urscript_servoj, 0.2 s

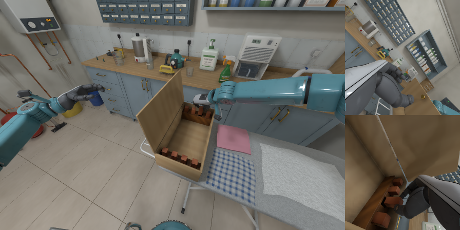R joints 108 24 -123 83 66 -25 10, 644 -100 994, 45 -21 -87, 46 89 2, 9, tips 15 30 124, 15 63 125, 6 45 63. L joints 24 58 -6 78 150 -60 9, 509 356 1147, -3 -99 13, -100 3 0, 47, tips 15 -16 124, 21 -78 126, 4 -78 125. Torso joints 336. Base. Head 6 43. Camera 141 8 1397, 73 7 -68, 10 -99 0
servoj([1.8907, 0.4159, -2.1450, 1.4412, 1.1469, -0.4371, 0.1777]) # right
rq_move(231) # right
set_thumb([0.015, 0.030, 0.124]) # right
set_index([0.015, 0.063, 0.125]) # right
set_middle([0.006, 0.045, 0.063]) # right
servoj([0.4269, 1.0093, -0.1093, 1.3679, 2.6173, -1.0546, 0.1569]) # left
rq_move(131) # left
set_thumb([0.015, -0.016, 0.124]) # left
set_index([0.021, -0.078, 0.126]) # left
set_middle([0.004, -0.078, 0.125]) # left
set_torso([0.336])
set_base([0.000, 0.000, 0.0000])
set_head([0.1007, 0.7516])

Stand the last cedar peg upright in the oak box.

servoj([1.8802, 0.4350, -2.1416, 1.4559, 1.1141, -0.4190, 0.1875]) # right
rq_move(255) # right
set_thumb([0.016, 0.038, 0.121]) # right
set_index([0.017, 0.054, 0.122]) # right
set_thumb([0.016, -0.016, 0.124]) # left
set_index([0.021, -0.078, 0.125]) # left
set_middle([0.004, -0.077, 0.125]) # left
set_base([0.000, 0.000, -0.0002])
